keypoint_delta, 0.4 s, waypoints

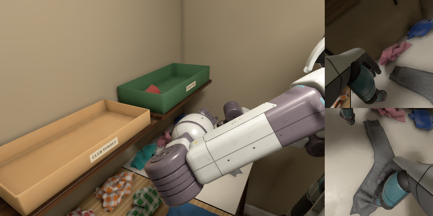R 300 695 888, 23 88 -43, -42 48 77, 34, tips 22 31 153, 30 85 155, 6 85 155. L 74 631 927, -11 99 11, 69 15 -71, 51, tips 21 -22 153, 30 -94 154, 6 -93 154. Base. Camera 1518, -2 41 91, 100 5 0

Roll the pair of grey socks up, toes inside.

R494502509503496495500502501t500499500i500500500m500500500 L498494471497499501508501499t500499500i500501500m500500500
